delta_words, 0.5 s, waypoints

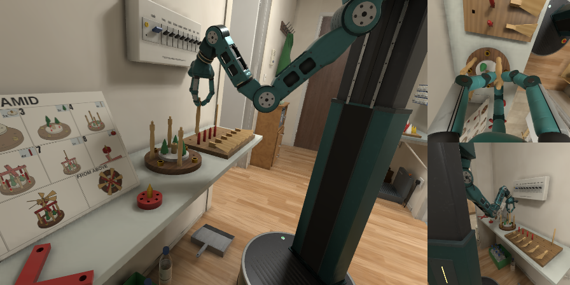R -46 119 825, 0 100 0, 67 0 -75, 11, tips 0 -14 151, 12 7 151, -12 7 151. Base. Camera 1112, 3 32 95, 100 -9 0

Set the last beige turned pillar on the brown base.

R left 5 down 60 near 34 ccw 2 close 11t500519489i477485483m524486483 B500500500
